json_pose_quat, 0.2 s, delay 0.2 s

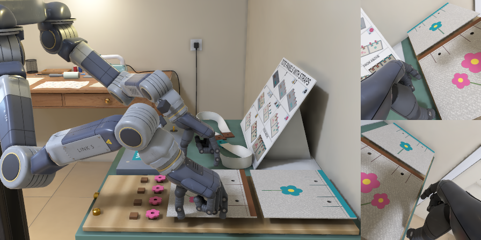R 577 -431 52, 2 11 -99, 100 0 2, 47, tips 16 5 125, 15 89 125, 6 44 74, -10 40 66, -22 39 59. L 575 -174 53, 2 -10 -99, -100 -1 -2, 47, tips 15 -4 125, 15 -89 126, 7 -44 74, -10 -41 66, -22 -39 60. Base. Camera 570 -1115 473, -5 95 -30, 100 5 -1
{"right": {"position": [0.577, -0.431, 0.052], "rotation": [0.031, -0.705, -0.707, -0.046], "gripper": 0.047, "thumb": [0.016, 0.005, 0.125], "index": [0.015, 0.089, 0.125], "middle": [0.006, 0.044, 0.074], "ring": [-0.010, 0.040, 0.066], "little": [-0.022, 0.039, 0.059]}, "left": {"position": [0.575, -0.174, 0.053], "rotation": [0.028, 0.708, -0.704, 0.045], "gripper": 0.047, "thumb": [0.015, -0.004, 0.125], "index": [0.015, -0.089, 0.126], "middle": [0.007, -0.044, 0.074], "ring": [-0.010, -0.041, 0.066], "little": [-0.022, -0.039, 0.060]}, "base": [0.000, 0.000, 0.000]}

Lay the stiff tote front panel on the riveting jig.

{"right": {"position": [0.576, -0.426, 0.036], "thumb": [0.015, 0.004, 0.125], "middle": [0.006, 0.044, 0.075], "little": [-0.021, 0.039, 0.059]}, "left": {"position": [0.575, -0.178, 0.037], "rotation": [0.027, 0.708, -0.704, 0.047], "middle": [0.007, -0.043, 0.073], "ring": [-0.010, -0.041, 0.065], "little": [-0.021, -0.039, 0.060]}}
